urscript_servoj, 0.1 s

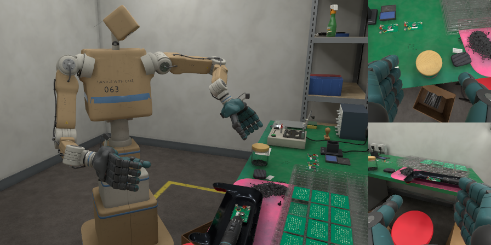R joints 16 9 87 81 -57 13, 617 -49 138, 53 83 -16, 85 -52 9, 117, tips 0 -73 180, 43 70 184, 14 70 184, -14 70 184, -43 70 184. L joints -18 85 126 -144 68 -7, 428 561 168, 49 39 -78, 62 -78 0, 124, tips 0 76 180, 43 -74 184, 14 -74 184, -14 -74 184, -43 -74 184. Torso joints 492. Camera 1689 -313 623, -89 37 -26, 39 92 0
servoj([0.2733, 0.1528, 1.5163, 1.4109, -0.9903, 0.2351]) # right
rq_move(64) # right
set_thumb([0.000, -0.073, 0.180]) # right
set_index([0.043, 0.070, 0.184]) # right
set_middle([0.014, 0.070, 0.184]) # right
set_ring([-0.014, 0.070, 0.184]) # right
set_little([-0.043, 0.070, 0.184]) # right
servoj([-0.3116, 1.4889, 2.2006, -2.5147, 1.1824, -0.1309]) # left
rq_move(52) # left
set_thumb([0.000, 0.076, 0.180]) # left
set_index([0.043, -0.074, 0.184]) # left
set_middle([0.014, -0.074, 0.184]) # left
set_ring([-0.014, -0.074, 0.184]) # left
set_little([-0.043, -0.074, 0.184]) # left
set_torso([0.492])

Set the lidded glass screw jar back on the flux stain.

halt
